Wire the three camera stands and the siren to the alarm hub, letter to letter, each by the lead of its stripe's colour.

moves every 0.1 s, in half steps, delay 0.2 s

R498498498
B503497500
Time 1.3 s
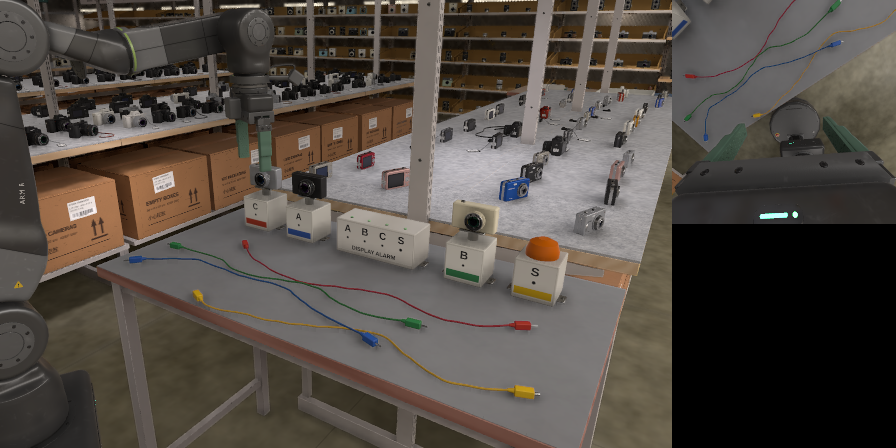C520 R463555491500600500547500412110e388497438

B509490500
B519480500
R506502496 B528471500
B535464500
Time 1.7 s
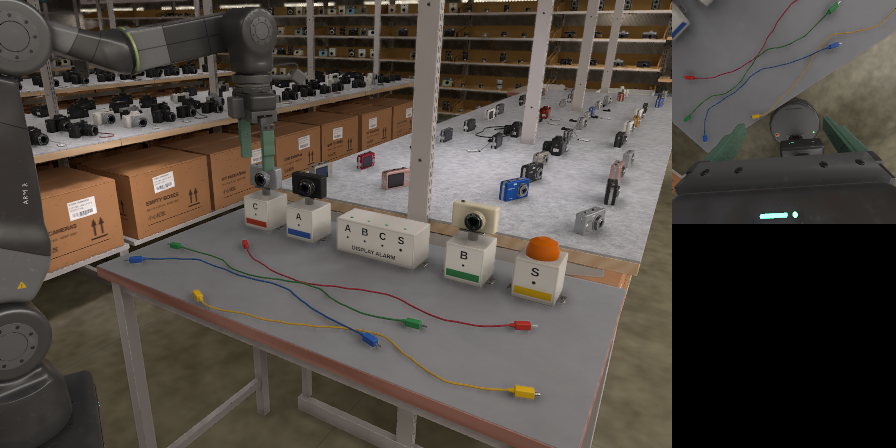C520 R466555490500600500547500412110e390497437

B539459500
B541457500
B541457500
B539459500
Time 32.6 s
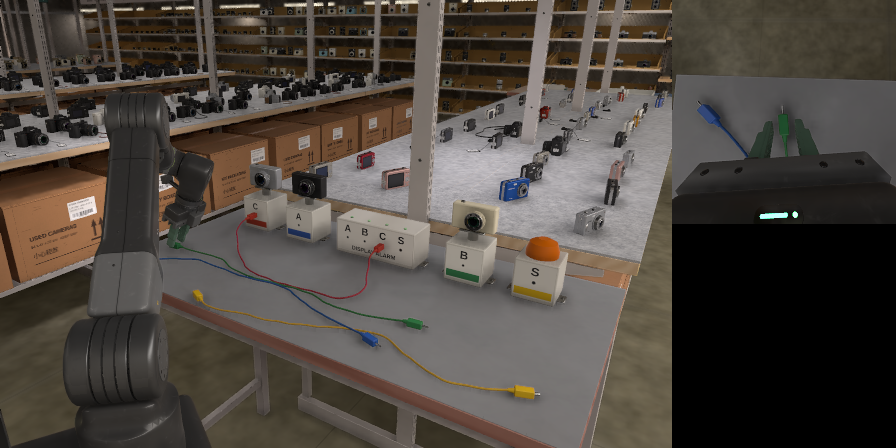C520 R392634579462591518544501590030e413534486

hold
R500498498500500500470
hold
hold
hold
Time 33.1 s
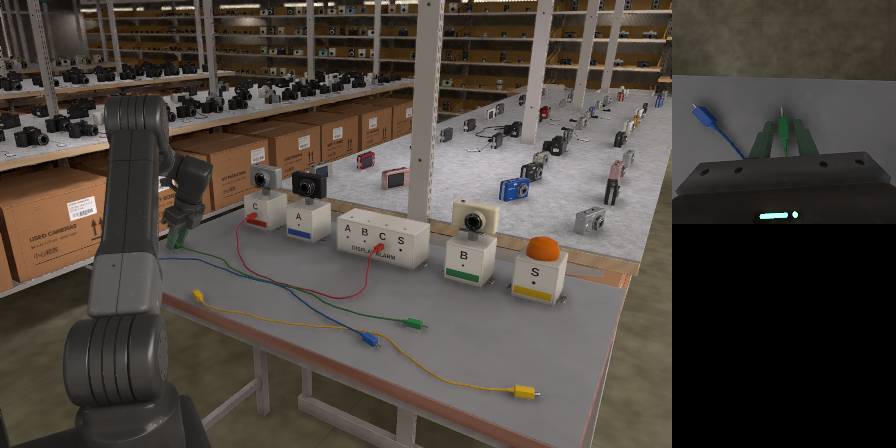C520 R391635579462591518544500590030e413536487

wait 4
R506486496502502500500
R512472495502504500500
R524450491500508500500
R537436486498514500500
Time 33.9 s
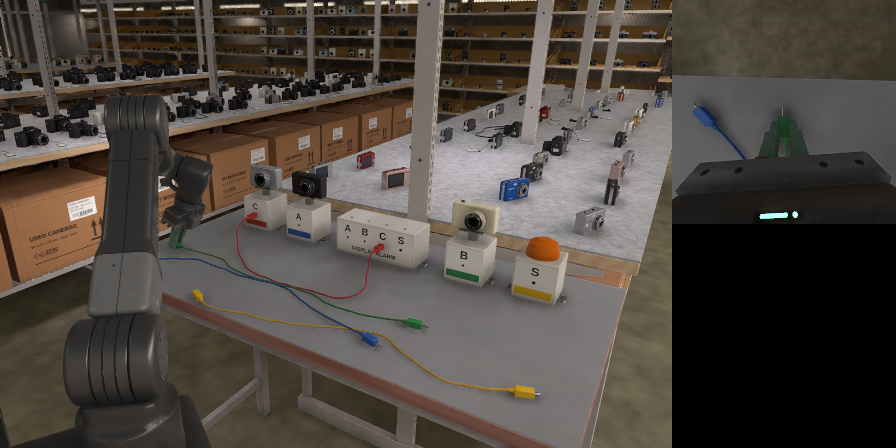C520 R391634579462591519545500590013e413535486

R557436481500522500500
R575450477500530500500
R583472476500534500500
R585488474500536500500
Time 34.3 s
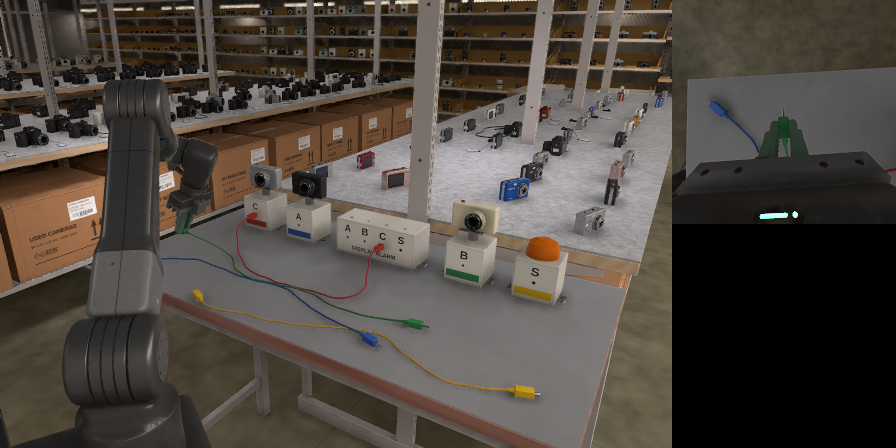C520 R400622577464591523554500584013e417527479

R585496474500536500500
R585498474500536498500
R585498472500536498500
R585498472500536500500
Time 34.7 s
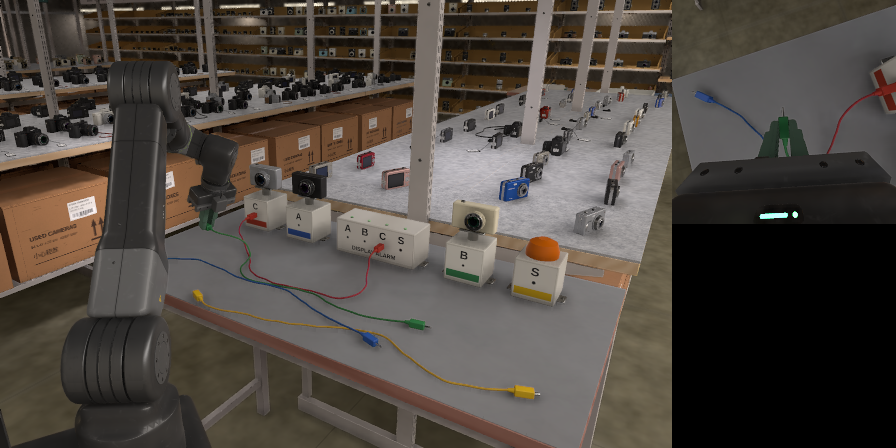C520 R418618571471590532575500567013e424519472

R585498472500536500500
R585498474500536500500
R585498472500538500500
R585498472500538498500
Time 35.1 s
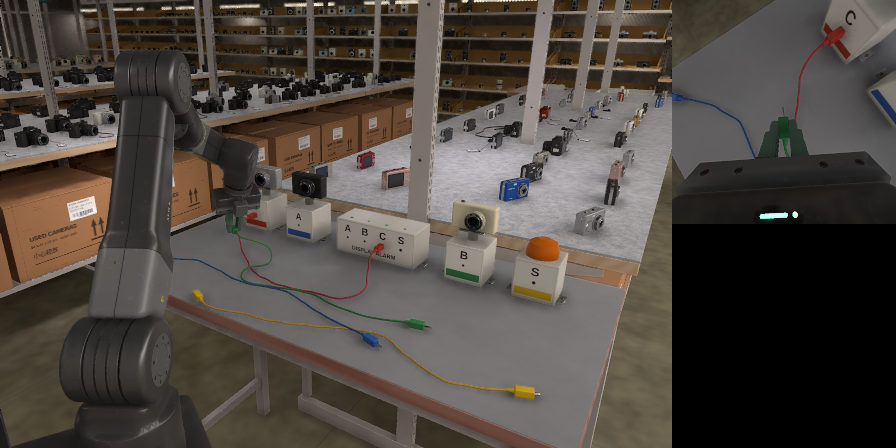C520 R437618565481590539590500543013e430515466

R585496472498536498500
R585498472498536500500
R587498472500536500500
R587496470500536498500
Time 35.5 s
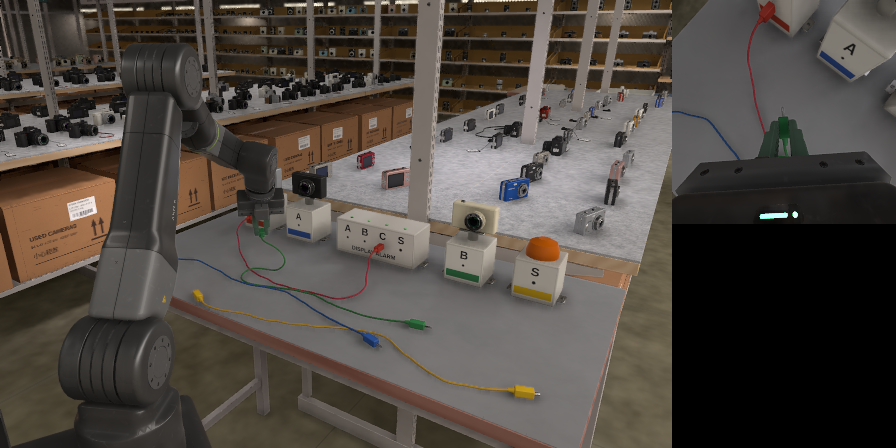C520 R456618560493591542599500516013e435513462

R585496470500536498500
R585498470500536500500
R585498470500536500500
R585498470500536498500
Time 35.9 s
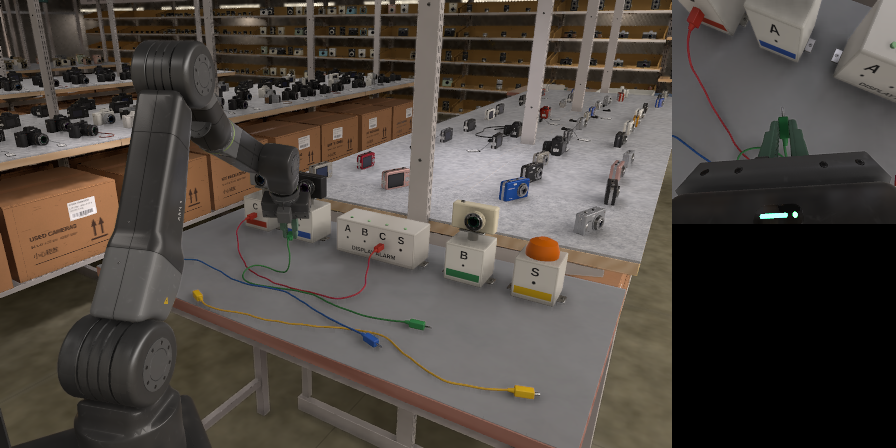C520 R476617554505591542599500489013e440512460

R584498468500536498500
R583500472500536500500
R581508486500532500500
R574520505500524498500
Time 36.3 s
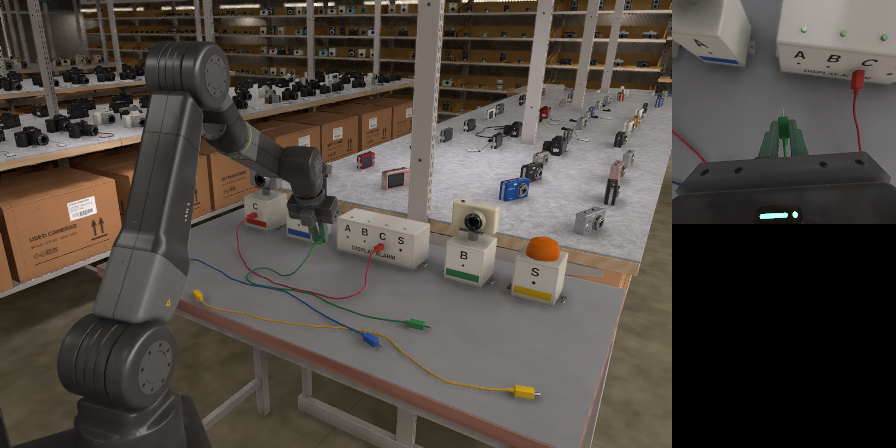C520 R495618547516591539592500462013e446512459

R557532527500514498500
R538534538
R524522535
R517506525
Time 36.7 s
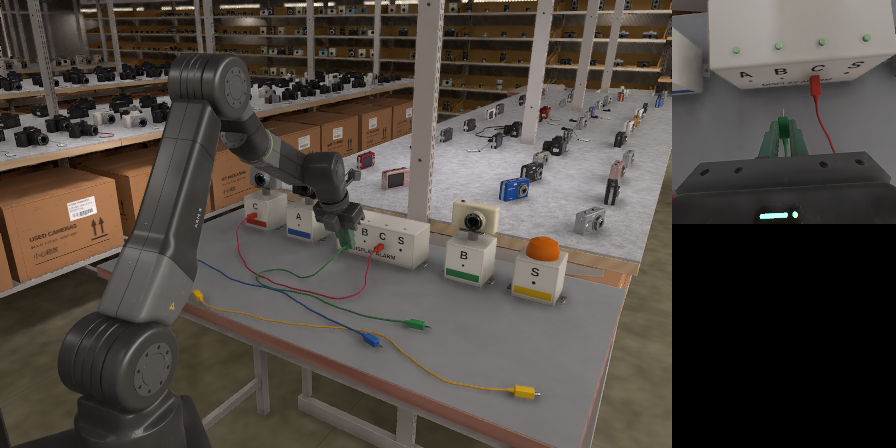C520 R511622548523591535584500445013e453518464

R508498510
hold
hold
hold
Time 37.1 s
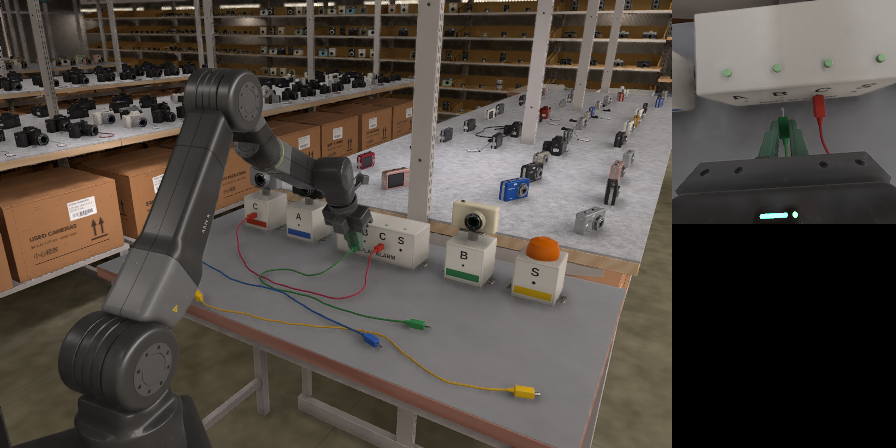C520 R515625554523591535584500445013e456523470

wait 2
R504496502
R508496508
R508498510
R507498512502500500500
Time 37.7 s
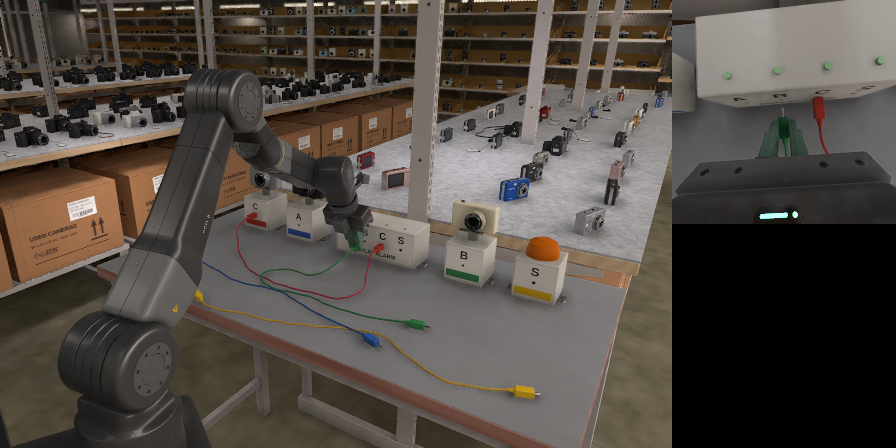C520 R516625555523591535584500445013e456523470

R509498512
R511498515
R511498517
R513498519504500498500
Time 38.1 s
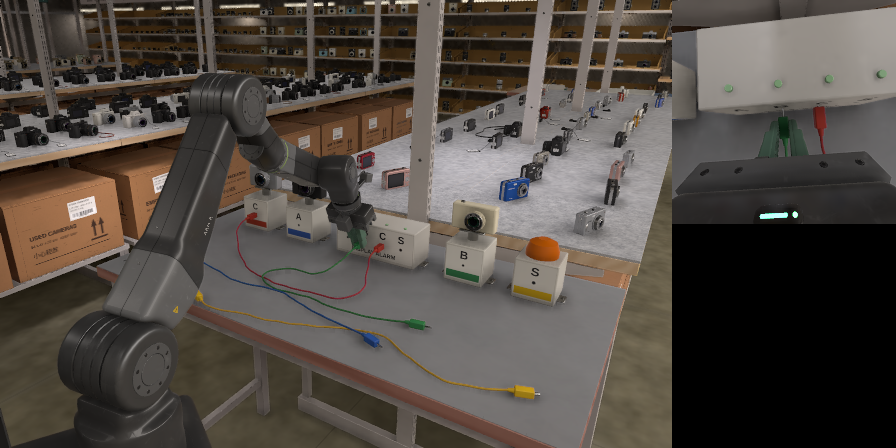C520 R517625558523591536584500445013e457525472

R513498517506500496500
R513498519
hold
hold
